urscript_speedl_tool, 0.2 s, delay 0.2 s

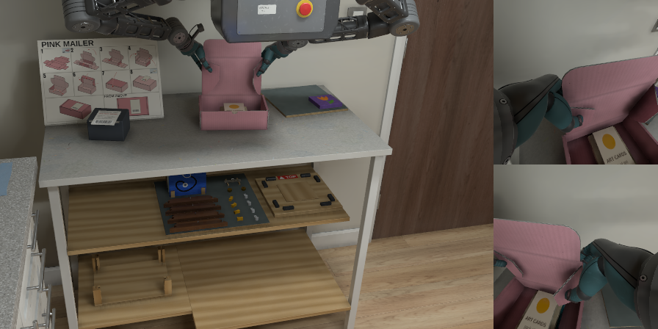R 66 657 1970, -54 84 -8, -6 5 100, 55, tips 13 12 125, 21 82 125, 4 82 125, -13 82 122. L -112 652 1958, 55 84 0, 7 -4 -100, 8, tips 15 -32 122, 20 -51 122, 4 -57 123, -13 -61 120. Base. Camera 1732, 2 47 88, 100 -4 0

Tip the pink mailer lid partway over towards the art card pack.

speedl(in_tool([0.000, 0.000, 0.000, 0.00, 0.00, 0.00]), a=5) # right
rq_move(113) # right
set_thumb([0.000, 0.000, 0.000]) # right
set_index([0.000, 0.000, 0.000]) # right
set_middle([0.000, 0.000, 0.000]) # right
set_ring([0.000, 0.000, 0.000]) # right
speedl(in_tool([0.000, 0.000, 0.000, 0.00, 0.00, 0.00]), a=5) # left
rq_move(255) # left
set_thumb([0.004, -0.021, -0.008]) # left
set_index([0.001, 0.015, -0.008]) # left
set_middle([0.000, 0.006, -0.004]) # left
set_ring([0.000, 0.000, 0.000]) # left
set_base([0.000, 0.000, 0.00])
